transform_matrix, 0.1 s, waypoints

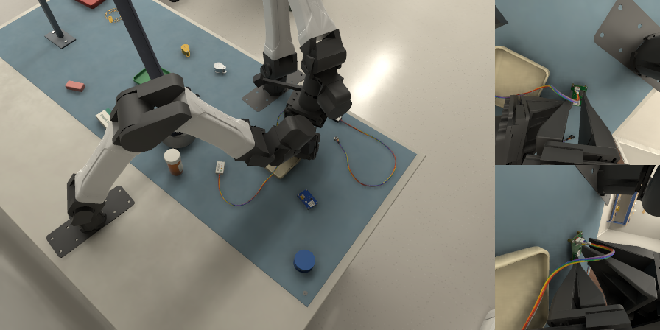R 210 226 17, -11 85 -51, -37 44 82, 0. L 178 228 34, -8 -2 -100, -36 93 1, 18. Camera 570 -270 823, -39 35 -85, 68 73 -1
right matrix: -0.923 -0.368 -0.113 0.210 -0.280 0.441 0.853 0.226 -0.264 0.819 -0.510 0.017; gripper: 0.000
left matrix: -0.928 -0.364 -0.077 0.178 -0.363 0.931 -0.023 0.228 0.080 0.007 -0.997 0.034; gripper: 0.018

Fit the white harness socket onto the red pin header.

right matrix: -0.923 -0.370 -0.109 0.210 -0.280 0.446 0.850 0.226 -0.266 0.815 -0.515 0.017
left matrix: -0.928 -0.365 -0.073 0.186 -0.364 0.931 -0.028 0.230 0.078 0.001 -0.997 0.055; gripper: 0.026
